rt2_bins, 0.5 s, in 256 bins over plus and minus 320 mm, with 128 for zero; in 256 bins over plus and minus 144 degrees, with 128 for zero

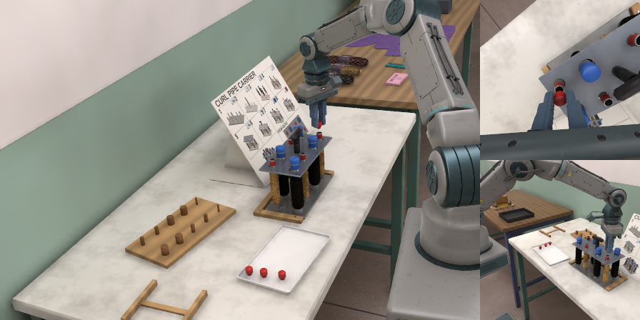R 455 -476 193, 0 -1 -100, 58 82 0, 16. Base. Camera 62 1058 906, 35 -82 -46, -94 -34 -10

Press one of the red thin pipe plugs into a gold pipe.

0 128 128 118 128 128 128 254 128 128 128
